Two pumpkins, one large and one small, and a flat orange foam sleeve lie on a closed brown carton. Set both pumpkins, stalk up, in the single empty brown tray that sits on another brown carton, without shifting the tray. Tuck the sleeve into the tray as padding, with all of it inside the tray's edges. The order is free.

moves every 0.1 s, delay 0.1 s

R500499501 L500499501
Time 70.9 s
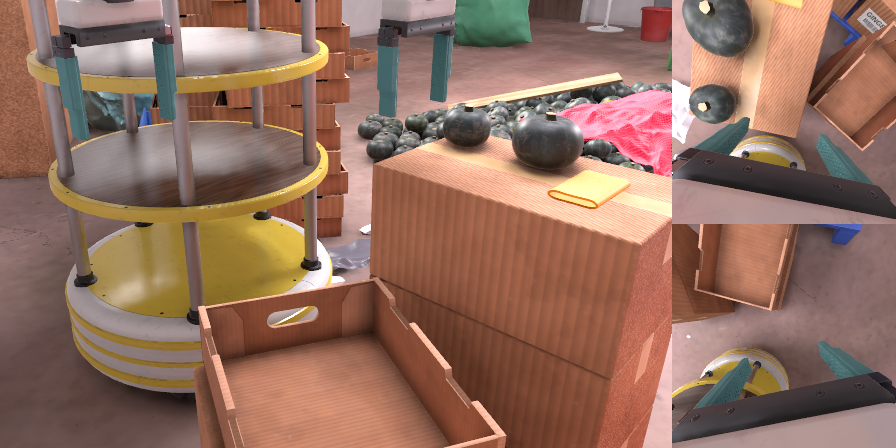C524 R435562451500600500432500427110e432406462 L529564487500600500432500427110e508417522

L505498506
L512497515
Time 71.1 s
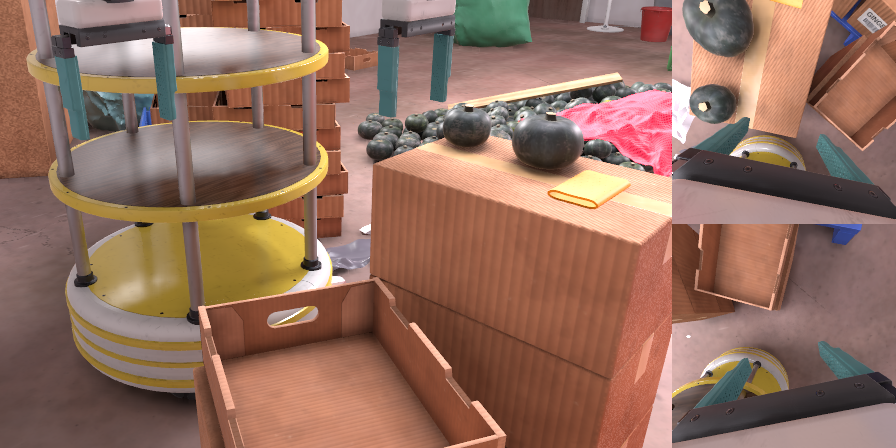C524 R435562451500600500432500427110e432406462 L529564487500600500432500427110e508417522

L522495525
L529493533
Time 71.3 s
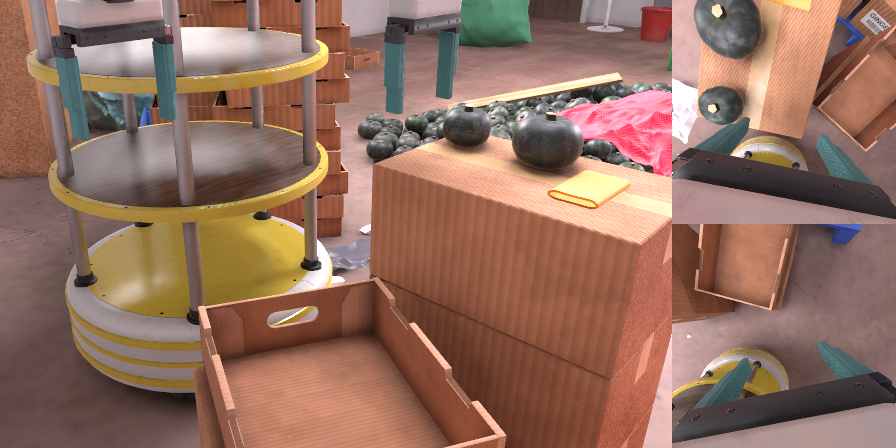C524 R435562451500600500432500427110e432406462 L532563491500600500432500427110e510416523

L533492538
L535492540
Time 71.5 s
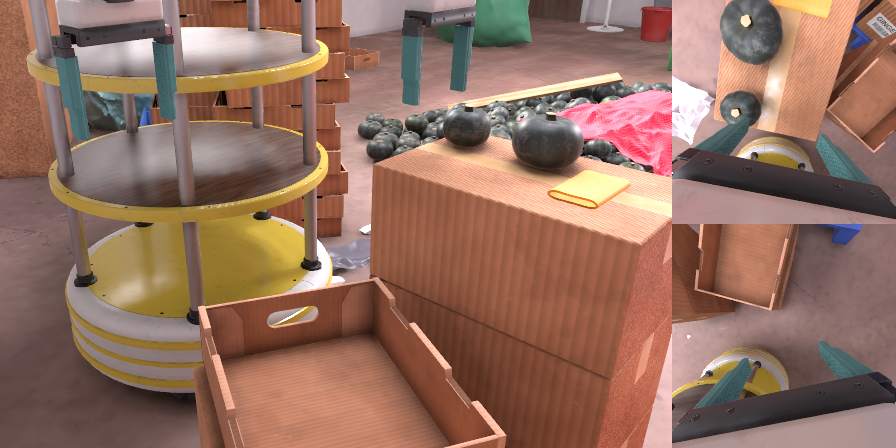C524 R435561451500600500432500427110e432406462 L539562498500600500432500427110e515414528

L535492540
L535493539
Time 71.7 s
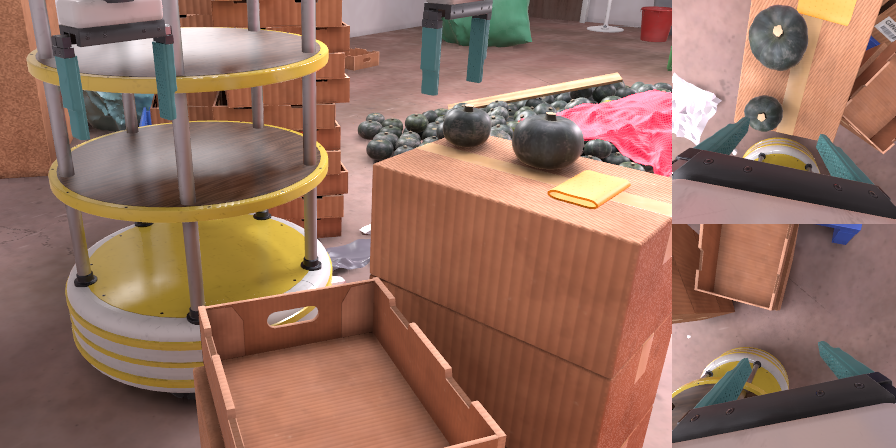C524 R435561451500600500432500427110e432406462 L547560507500600500432500427110e522412534

L535494539
L535494540
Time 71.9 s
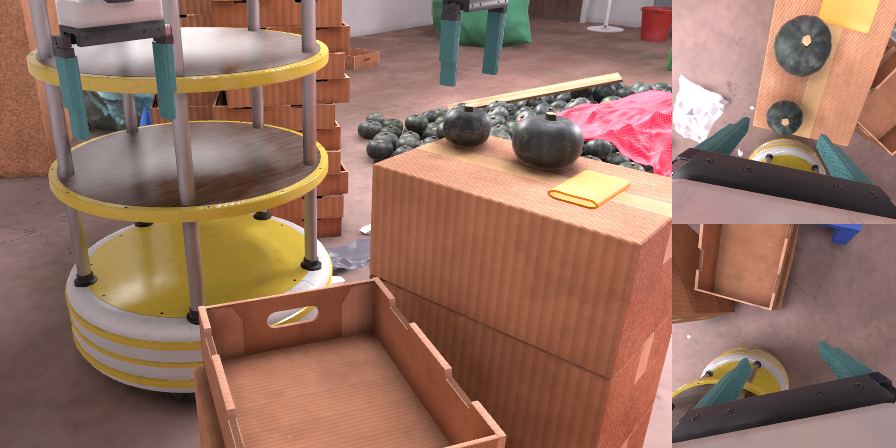C524 R435561451500600500432500427110e432406462 L555559515500600500432500427110e528411540

L535495541
L536495540
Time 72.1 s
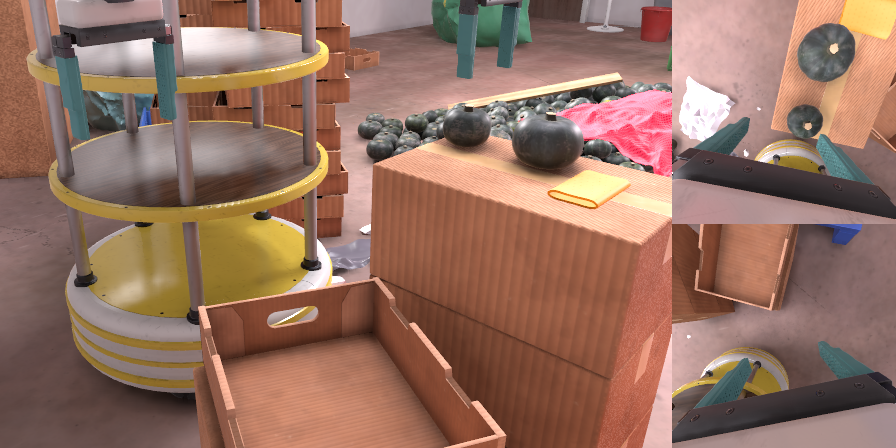C524 R435561451500600500432500427110e432406462 L563557523500600500432500427110e533410547

L535496540
L535497540
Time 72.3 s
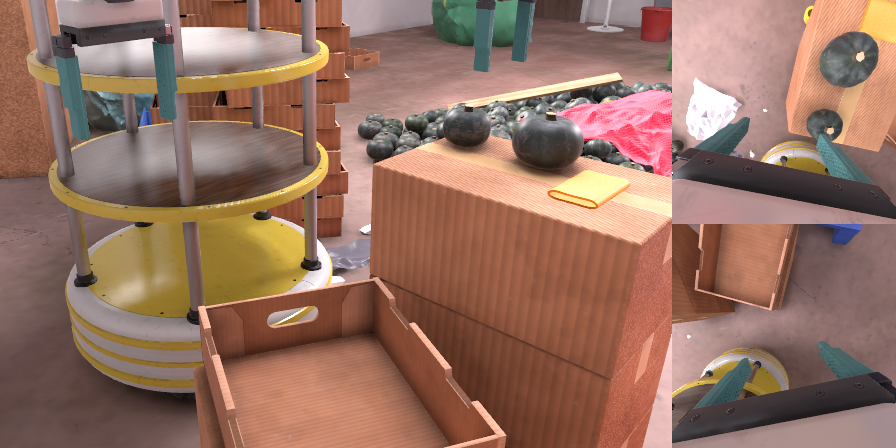C524 R435561451500600500432500427110e432406462 L571557532500600500432500427110e538410554

L536497539
L535498539
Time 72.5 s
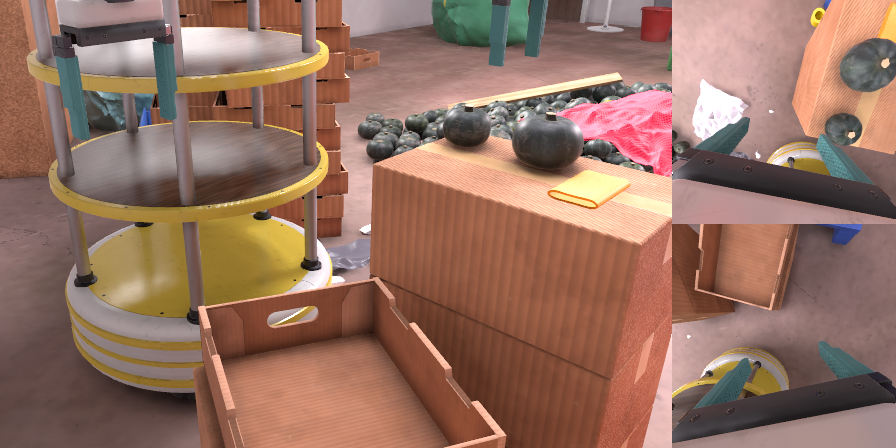C524 R435561451500600500432500427110e432406462 L579556541500600500432500427110e543410562

L535498540
L535499540
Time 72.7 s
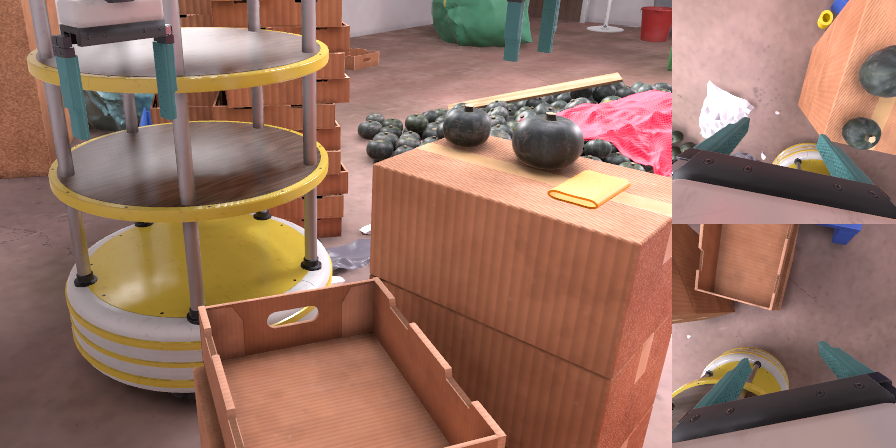C524 R435561451500600500432500427110e432406462 L587556549500600500432500427110e547411569

L534499538
L531500535
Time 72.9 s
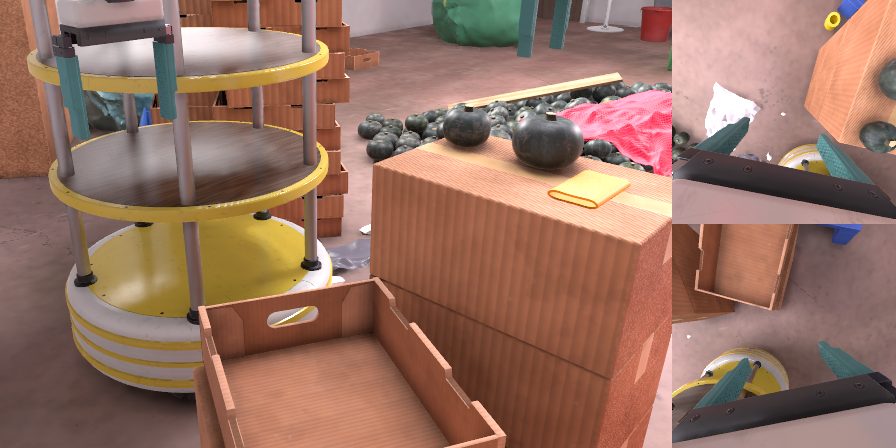C524 R435561451500600500432500427110e432406462 L595556557500600500432500427110e550413576

L524500528
L517500520
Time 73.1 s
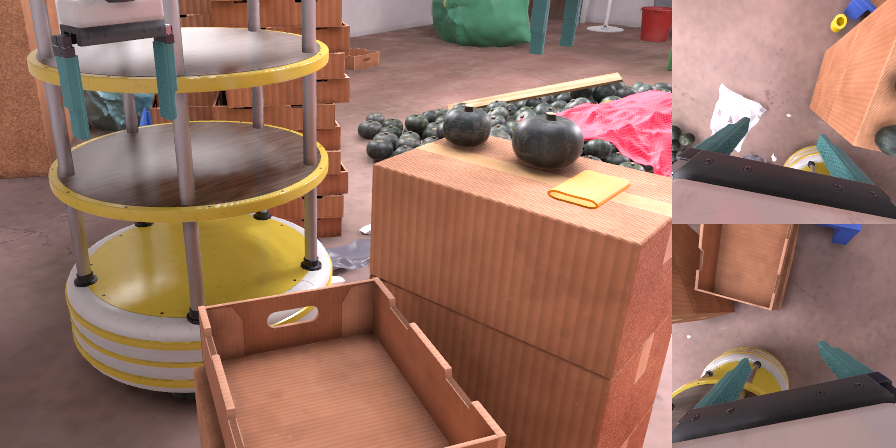C524 R435561451500600500432500427110e432406462 L601556565500600500432500427110e553415582

L510499511
hold
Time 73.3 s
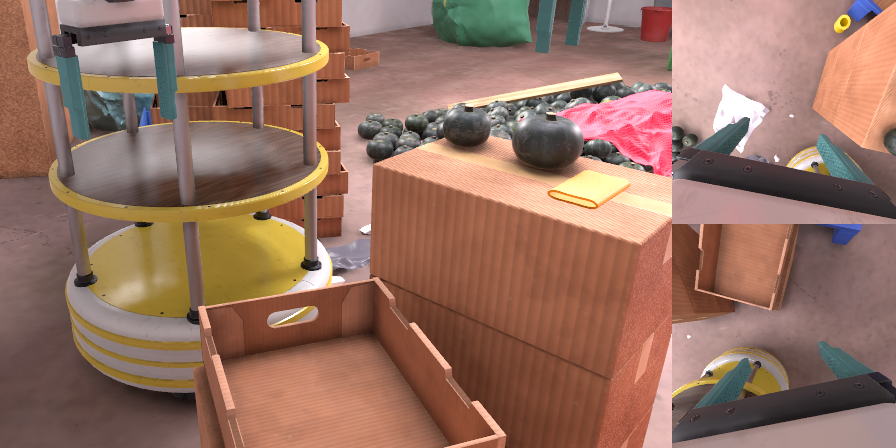C524 R435561451500600500432500427110e432406462 L605556568500600500432500427110e554417585

L499499501
hold
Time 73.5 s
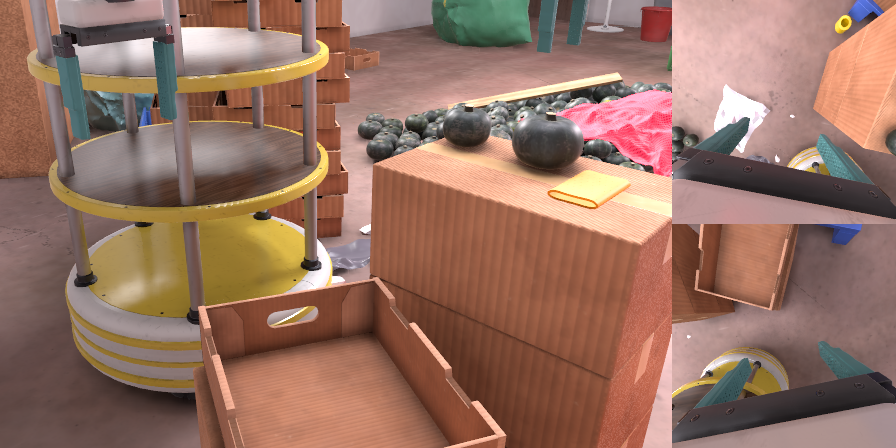C524 R435561451500600500432500427110e432406462 L605556568500600500432500427110e554417586

hold
R503500502
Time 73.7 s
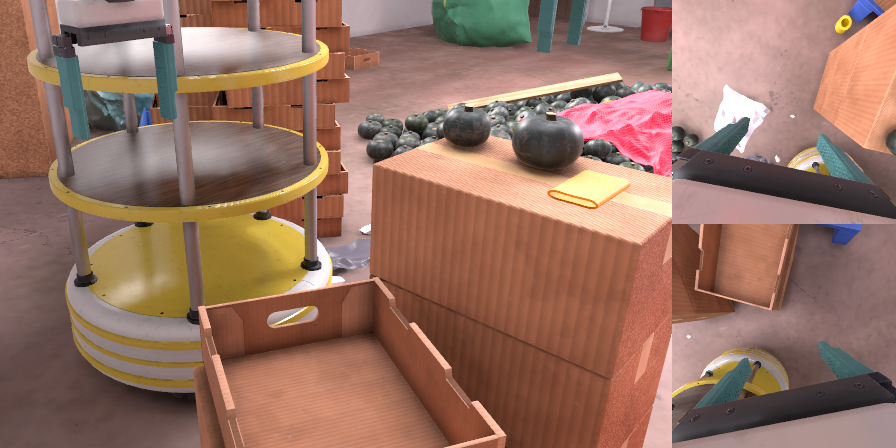C524 R435561451500600500432500427110e432406462 L605556569500600500432500427110e554417586

R513500505499501499500
R525500509498502499500
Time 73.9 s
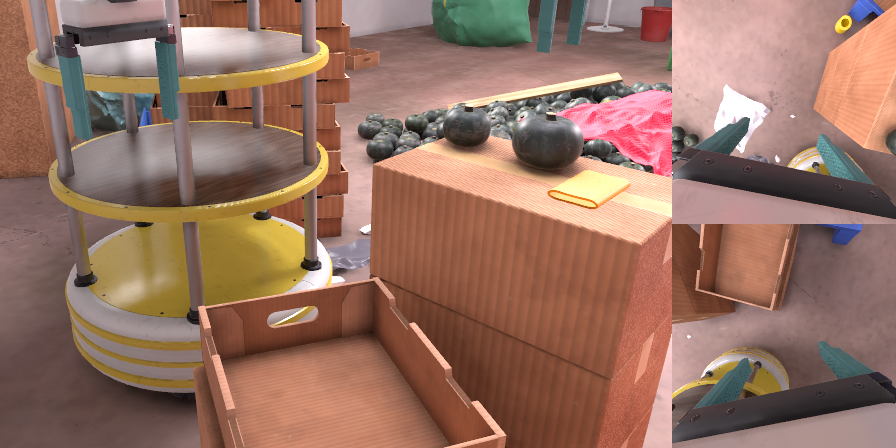C524 R436562452500600500432500427110e432406462 L605556569500600500432500427110e554417586

R537500514497503498500e527501508 L500499501
R546500517496504498500e529501510
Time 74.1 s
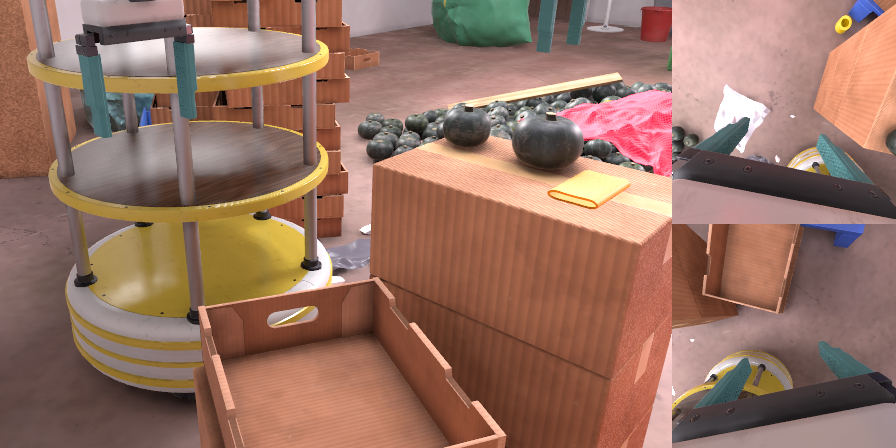C524 R443562454501600498430499428110e437406463 L605556569500600500432500427110e554417586

R549500518496504498500e532502512
R550500518495505497500e535502515
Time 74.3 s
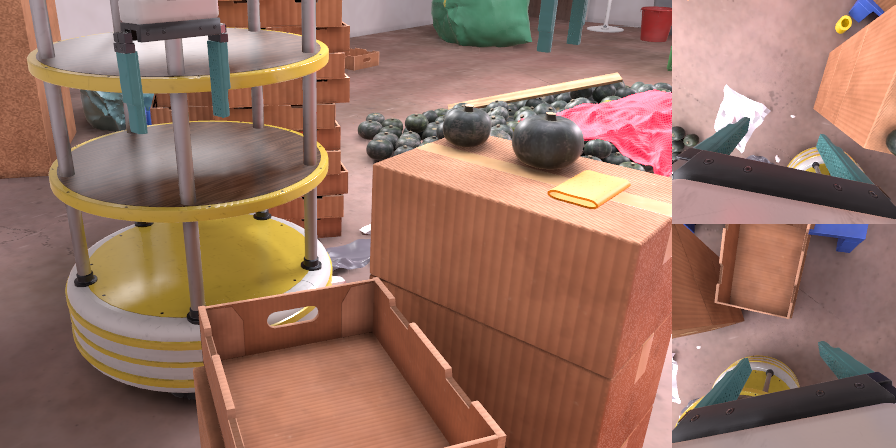C524 R454562458502600495428498431110e443406465 L605556569500600500432500427110e554417586

R550499517495505496500
R550499517495505496500
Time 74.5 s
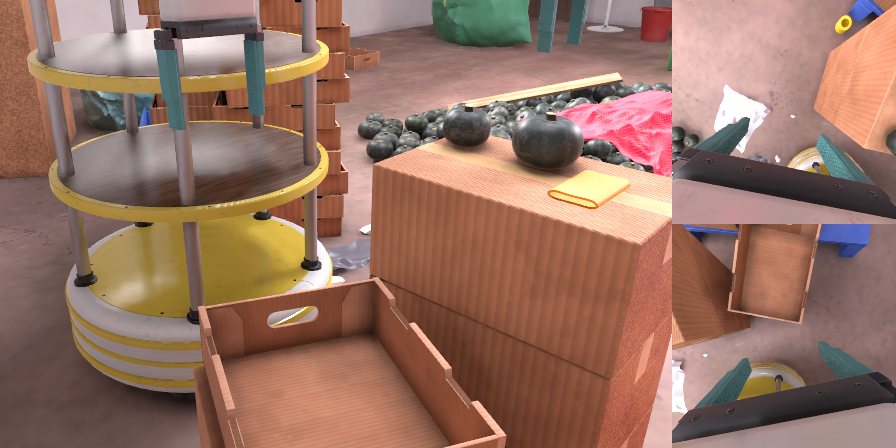C524 R465562461504600491425497433110e450406468 L605556569500600500432500427110e554417586

R550500517494506496500
R550500518494506496500
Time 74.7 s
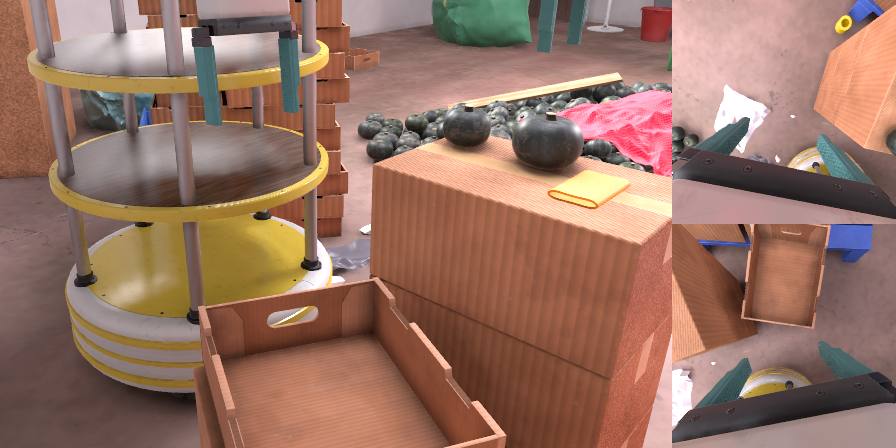C524 R476562465507599487423497437110e458407472 L605556569500600500432500427110e554417586

R550500518494506496500
R550499517494506496500
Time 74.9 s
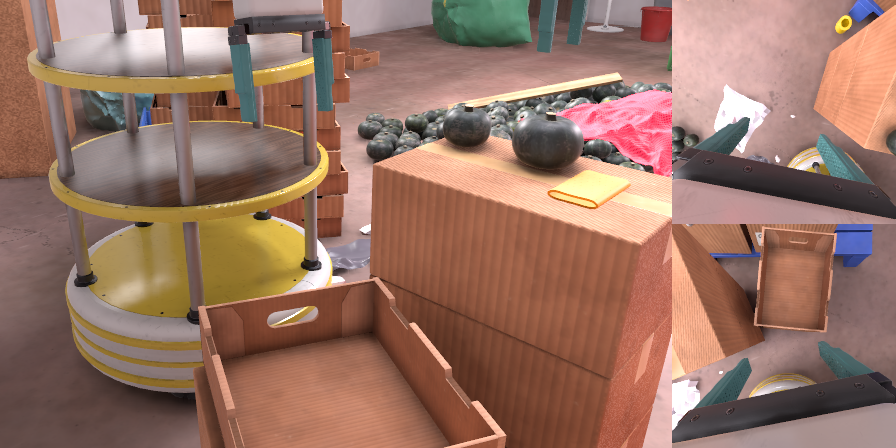C524 R487562468508598482420496440110e466408477 L605556569500600500432500427110e554417586

R550499516494506496500
R550499516494506495500e532508532
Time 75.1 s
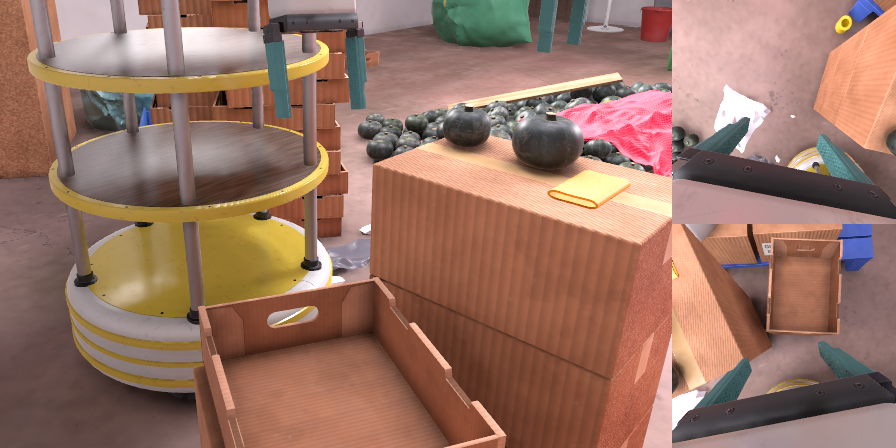C524 R499562472510597477417496445110e474409484 L605556569500600500432500427110e554417586

R549499517494506495500e530510533
R549499517494506496500e531511538
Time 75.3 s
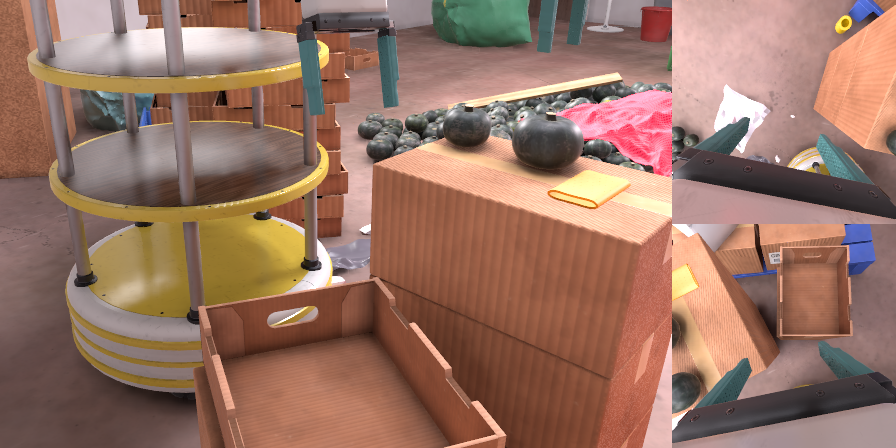C524 R510562475512595472414496449110e481410491 L605556569500600500432500427110e554417586

R550499517493506496500
R550499516493506496500
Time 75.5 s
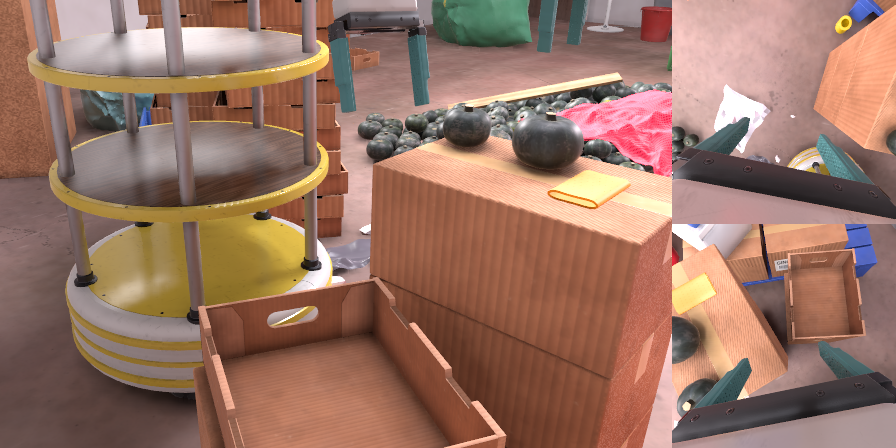C524 R521562479513594467412496453110e488412500 L605556569500600500432500427110e554417586

R549499517494505496500
R549499517495505496500
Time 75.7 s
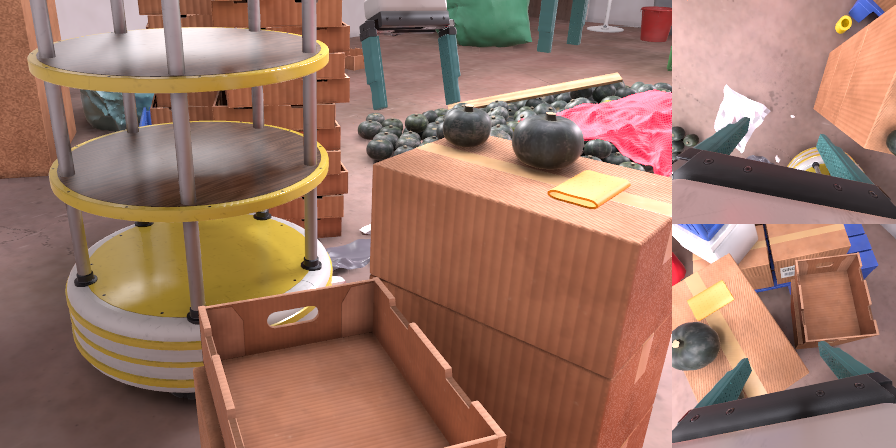C524 R532562482514592462410496457110e494415510 L605556569500600500432500427110e554417586

R549499517495505496500
R549499517495505496500
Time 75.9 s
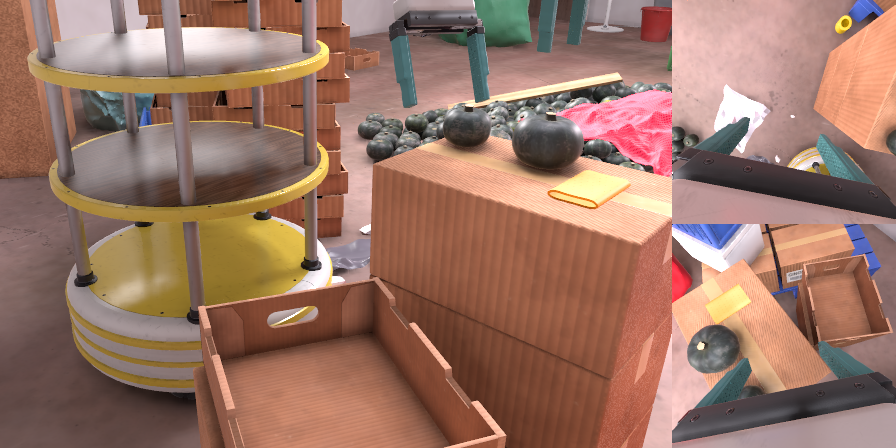C524 R543562486515590458408497461110e499418517 L605556569500600500432500427110e554417586

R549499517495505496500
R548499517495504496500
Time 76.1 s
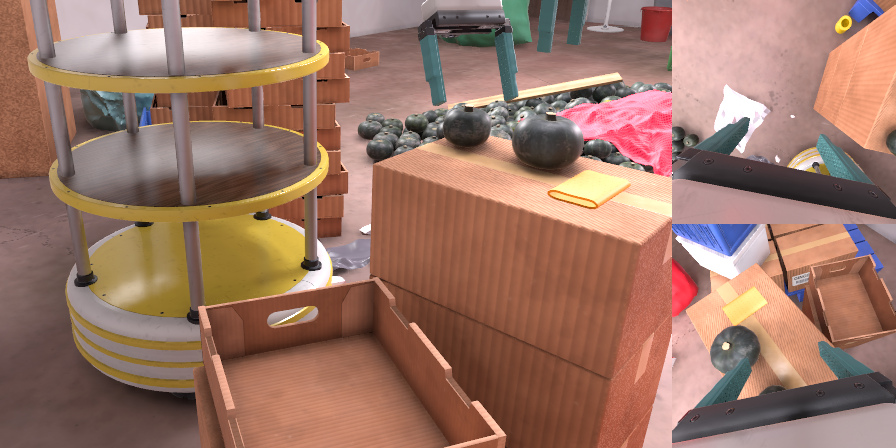C524 R554562490515588454406498465110e502423521 L605556569500600500432500427110e554417586

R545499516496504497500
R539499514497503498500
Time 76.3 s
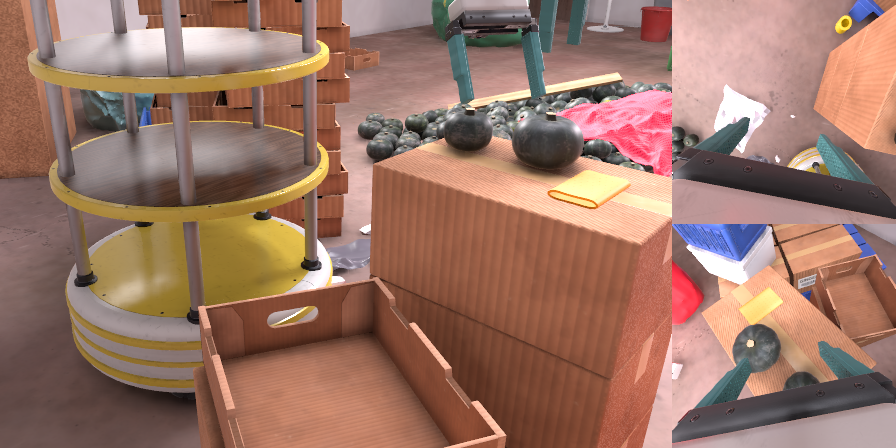C524 R565562493515586451405499468110e504429524 L605556569500600500432500427110e554417586

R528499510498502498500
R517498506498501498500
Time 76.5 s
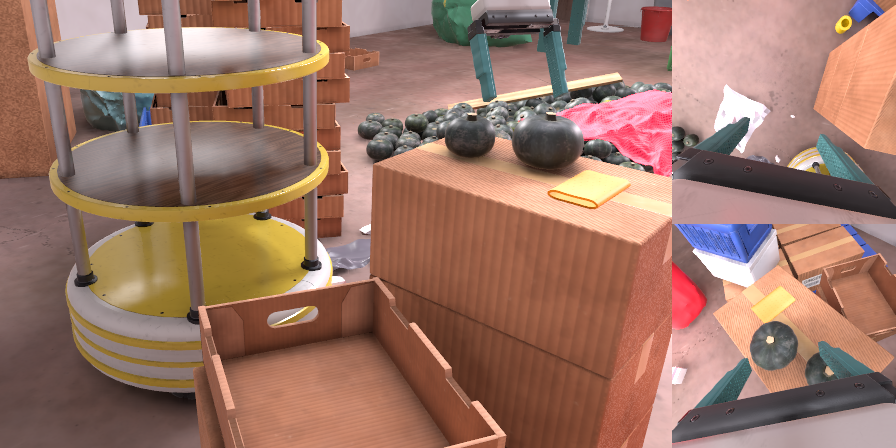C524 R573562496515585449404499471110e506435526 L605556569500600500432500427110e554417586

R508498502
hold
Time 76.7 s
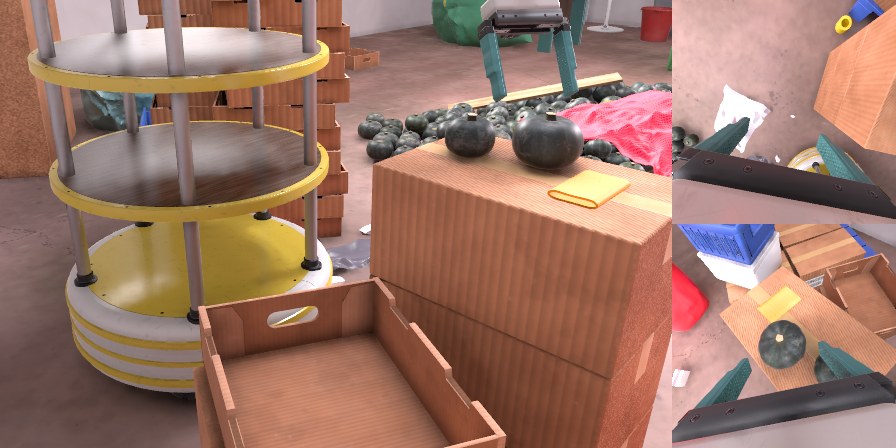C524 R576562497515584448404499472110e507438527 L605556569500600500432500427110e554417586

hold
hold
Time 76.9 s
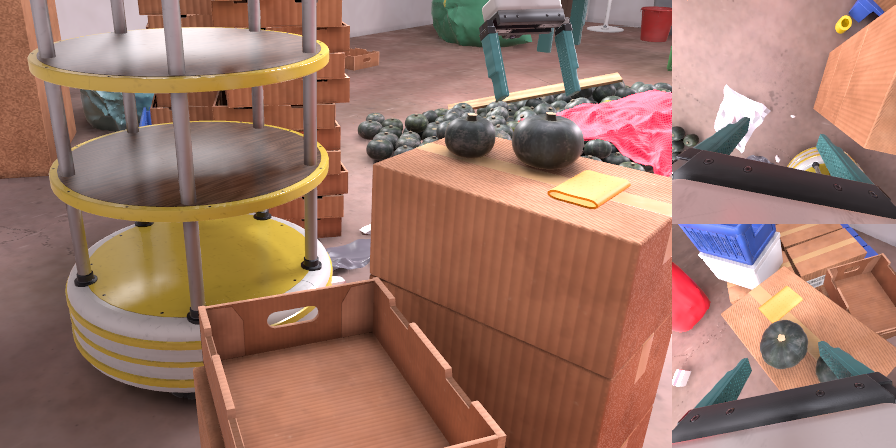C524 R577562497515584448404500471110e507439528 L605556569500600500432500427110e554417586

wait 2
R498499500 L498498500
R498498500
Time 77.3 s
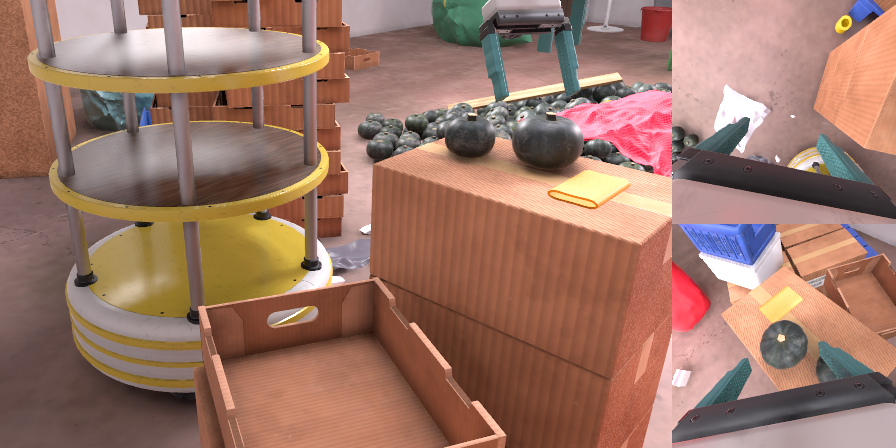C524 R577562497515584448404500471110e507439528 L605556569500600500432500427110e554417586

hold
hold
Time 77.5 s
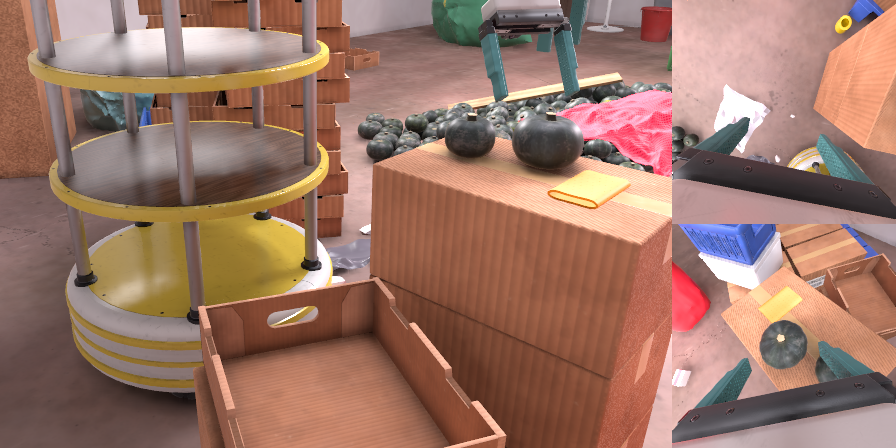C524 R576562497515584448404500471110e507438528 L605556569500600500432500427110e554417586

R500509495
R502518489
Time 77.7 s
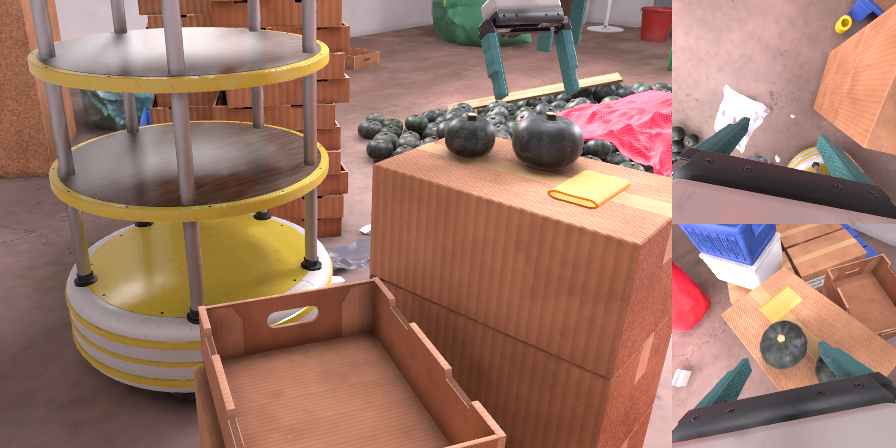C524 R576561497516584448404500471110e507438528 L605556569500600500432500427110e554417586

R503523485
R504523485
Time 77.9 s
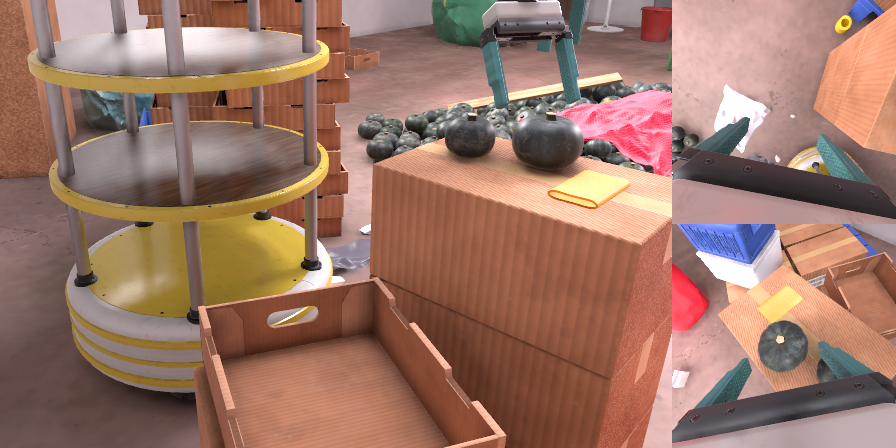C524 R577566494515584448404499471110e507443526 L605556569500600500432500427110e554417586

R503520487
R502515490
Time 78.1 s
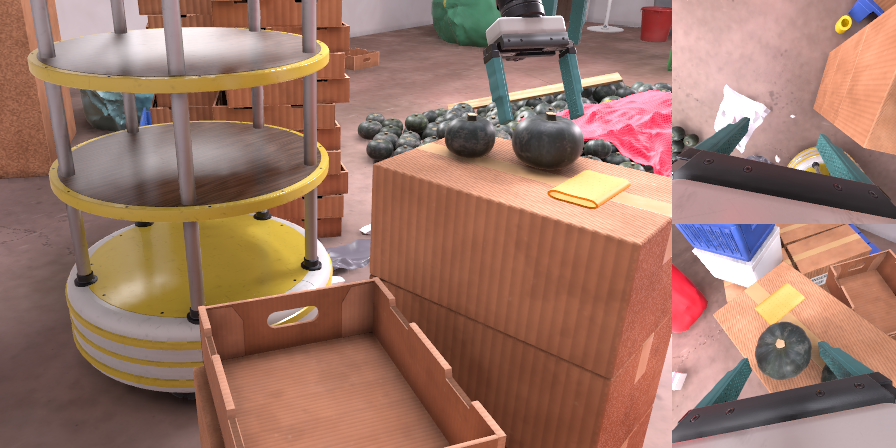C524 R578571491515584448404499471110e508449525 L605556569500600500432500427110e554417586

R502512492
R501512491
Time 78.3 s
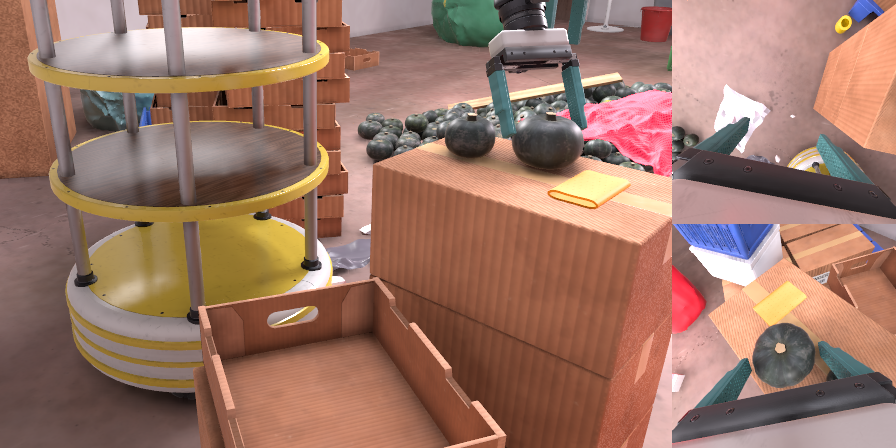C524 R579575489515584448404499471110e508453524 L605556569500600500432500427110e554417586

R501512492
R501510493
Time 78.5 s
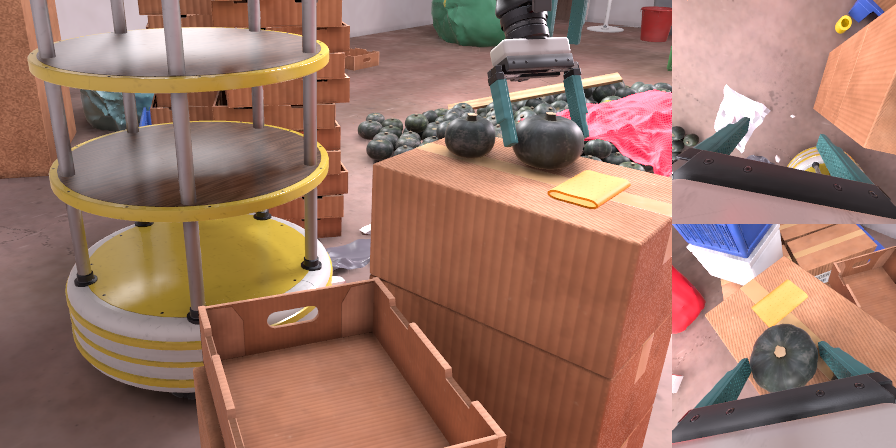C524 R579578487515584448404499471110e507457523 L605556569500600500432500427110e554417586

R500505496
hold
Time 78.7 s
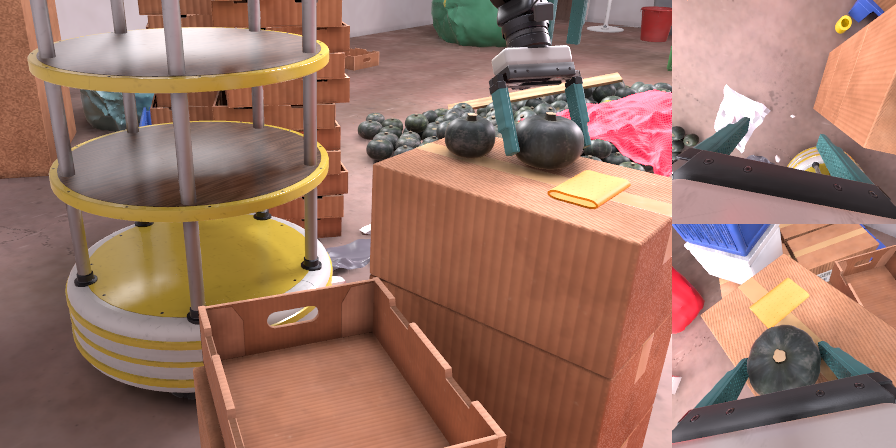C524 R580580485515584448404499471110e507460522 L605556569500600500432500427110e554417586

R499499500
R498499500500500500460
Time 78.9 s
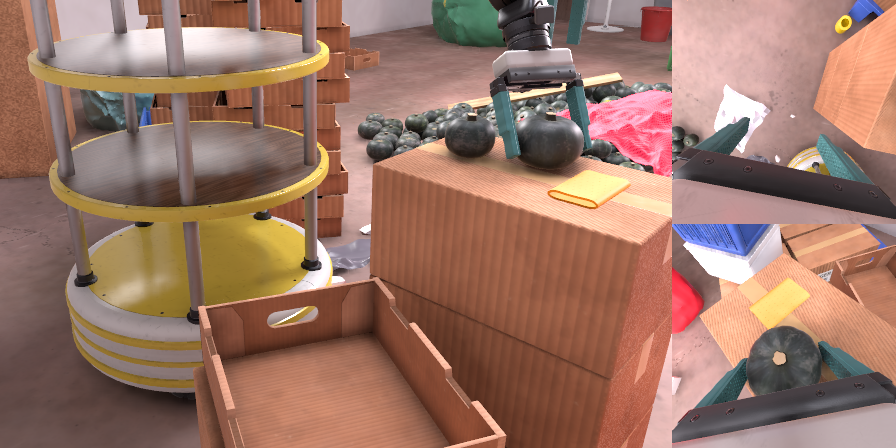C524 R580580485515584448404500471110e507461522 L605556569500600500432500427110e554417586

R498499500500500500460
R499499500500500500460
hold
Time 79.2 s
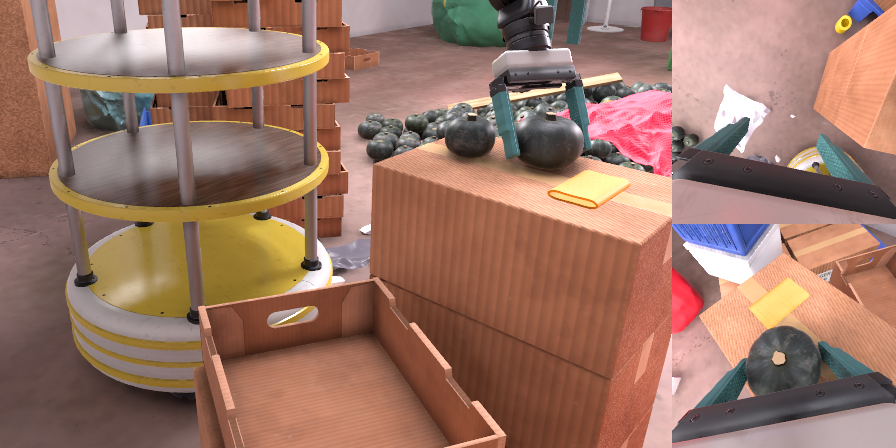C524 R580580485515584448404499471110e507460522 L605556569500600500432500427110e554417586

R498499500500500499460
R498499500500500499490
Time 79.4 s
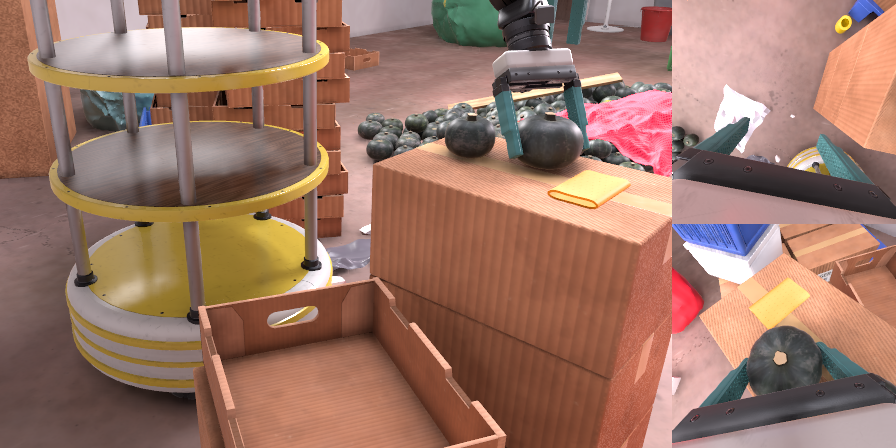C524 R580580485515584448404500471102e507461522 L605556569500600500432500427110e554417586

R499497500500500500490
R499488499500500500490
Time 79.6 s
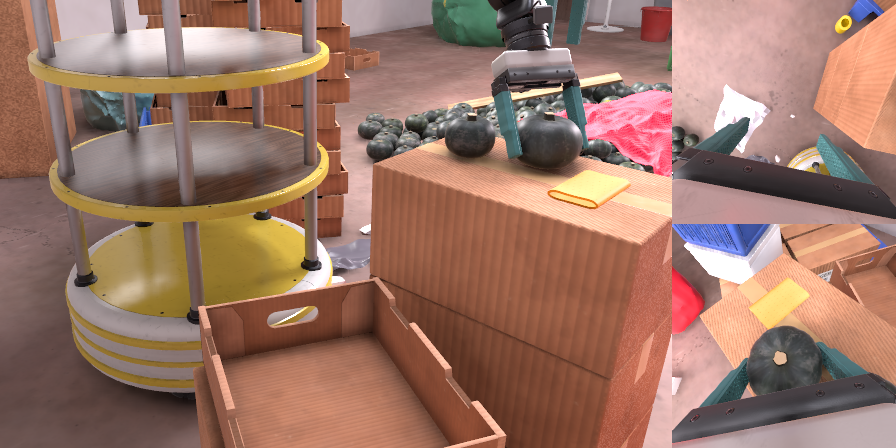C524 R580580485516584448404500471102e507460522 L605556569500600500432500427110e554417586

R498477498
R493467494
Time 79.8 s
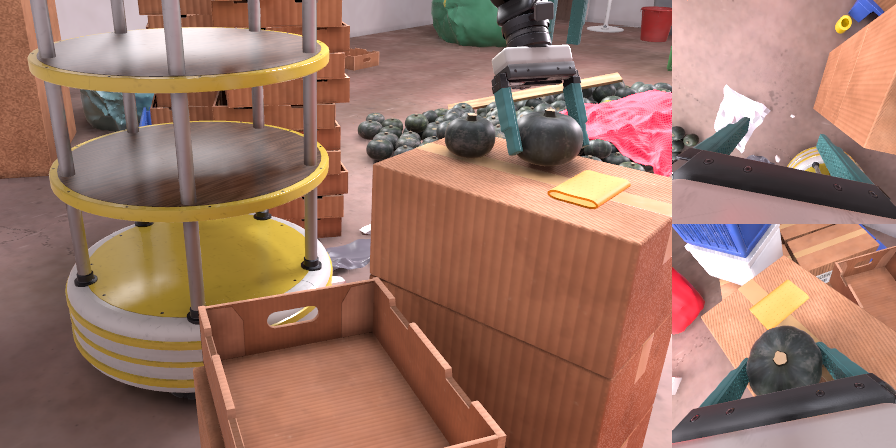C524 R580578485516584448404500471102e507459522 L605556569500600500432500427110e554417586

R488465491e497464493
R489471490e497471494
